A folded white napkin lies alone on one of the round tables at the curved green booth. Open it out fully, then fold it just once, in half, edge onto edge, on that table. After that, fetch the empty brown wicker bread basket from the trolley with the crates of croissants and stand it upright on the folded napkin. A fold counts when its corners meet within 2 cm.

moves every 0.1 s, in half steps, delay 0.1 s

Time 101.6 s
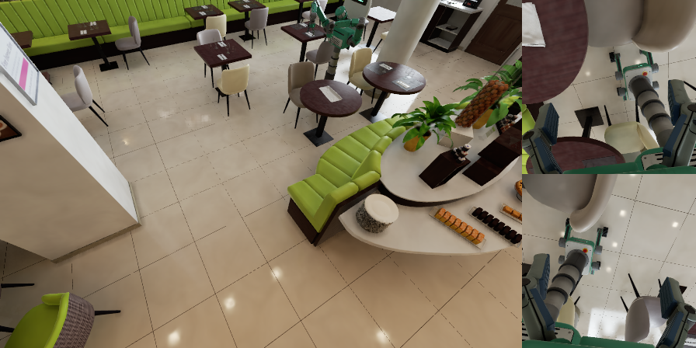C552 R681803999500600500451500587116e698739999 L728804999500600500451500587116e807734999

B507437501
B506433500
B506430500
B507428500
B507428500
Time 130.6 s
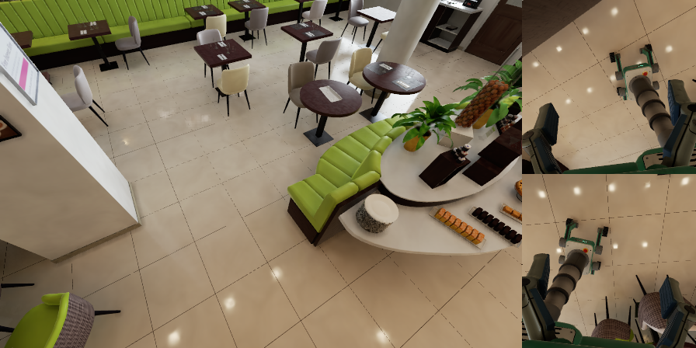C552 R301803000500600500403500476116e226738000 L394804000500600500403500476116e438734008

B575486527
B573486526
B571486526
B569486525
B567487524
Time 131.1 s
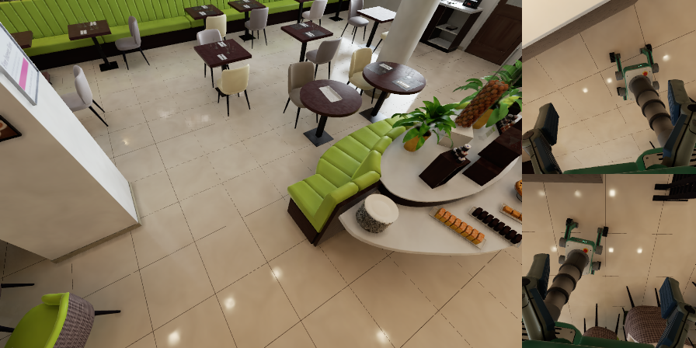C552 R315803000500600500406500467116e237738000 L405804000500600500406500467116e442734000

B564488523
B561489522
B558489522
B555489520
B552489519
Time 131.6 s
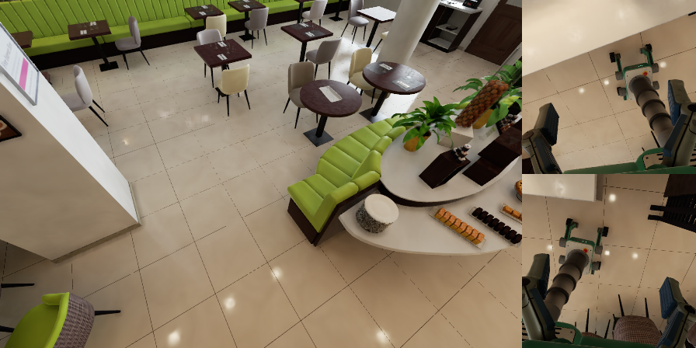C552 R330803000500600500409500460116e249738000 L417804000500600500409500460116e448734000

B549490518
B545491517
B541492515
B537493513
B533493512
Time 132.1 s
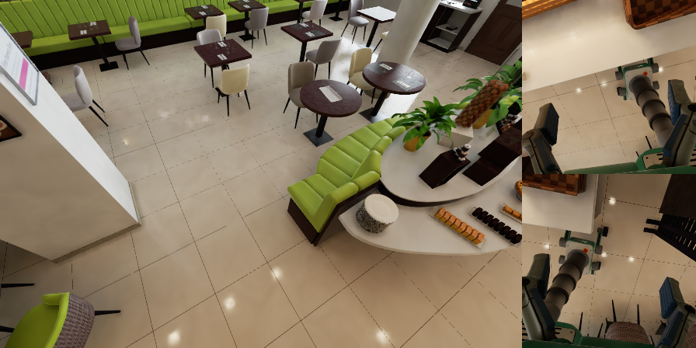C552 R342803000500600500411500454116e260738000 L427804000500600500411500454116e453734000

B529494510
B525495509
B521496508
B516496506
B512497504
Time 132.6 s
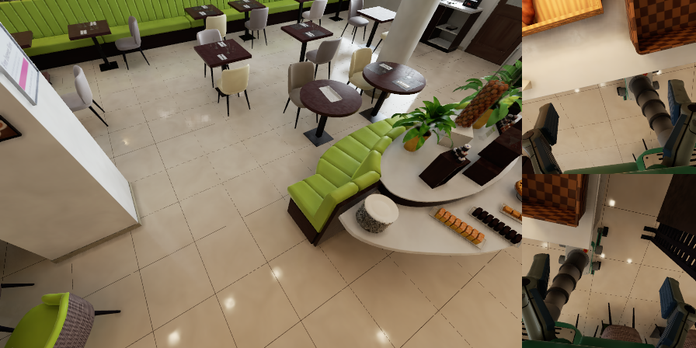C552 R349803000500600500413500452116e266738000 L433804000500600500412500452116e456734000

B507499503
hold
hold
hold
hold
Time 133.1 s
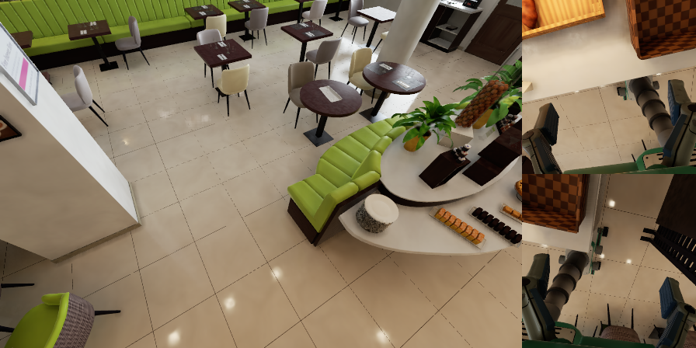C552 R350803000500600500413500451116e268738000 L434803000500600500413500451116e457734000

hold
hold
hold
hold
R535522492500500500460 L488522467500500500460
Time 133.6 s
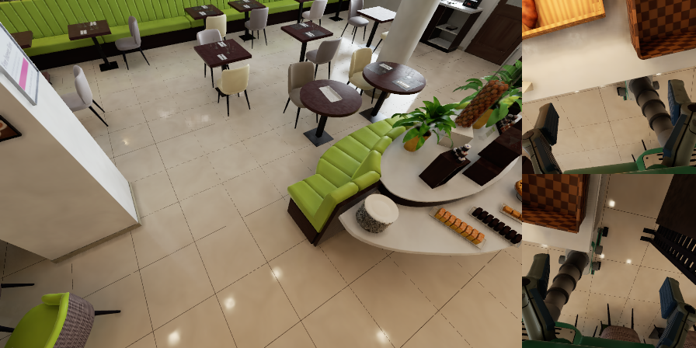C552 R351803000500600500413500451116e268738000 L434804000500600500413500451116e457734000

R569548482500500500460 L478548430500500500460
R592568474500500500460 L476566406500500500460
R590568472 L478566406
R584566475500500498460e594542470 L479564415e480542405
R576566475500500498475e586550469 L485566423498500498471e484550409
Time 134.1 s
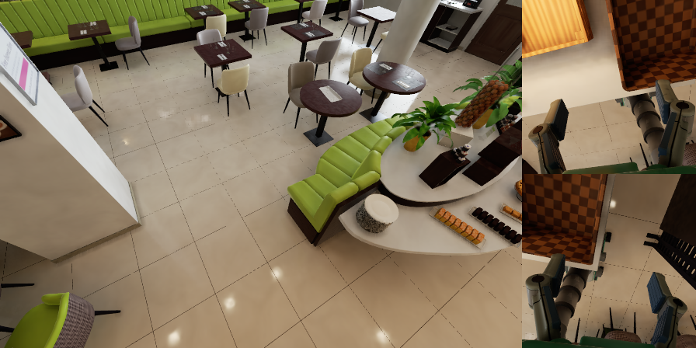C552 R371819000499600501413500451076e290744000 L428819000500600501413500451076e450740000

R560578464e574556469 L500576430
R545580457e558556472 L514582441498500500500
R522554469e533540480 L514554465
Re513518491 L507518490
R496496504
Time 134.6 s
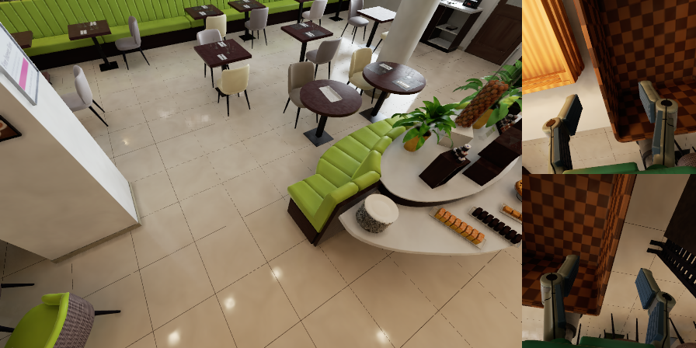C552 R381834000500600501413500451070e302754000 L430834000500600501413500451070e449750000

L497494508
R500498502498500500500
hold
hold
hold
